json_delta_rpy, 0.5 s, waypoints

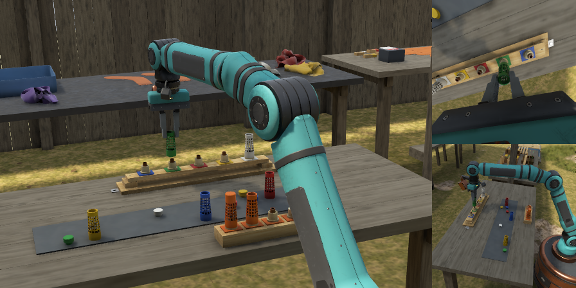R 882 229 150, 0 0 -100, 1 100 0, 23. Camera -786 497 634, 93 -22 -30, -24 -97 -3

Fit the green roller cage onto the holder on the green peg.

{"arm": {"position": {"x": -0.1, "y": -1.8, "z": -40.9}, "rotation": {"roll": 0.3, "pitch": 0.4, "yaw": 0.6}, "grip": 0.19}}
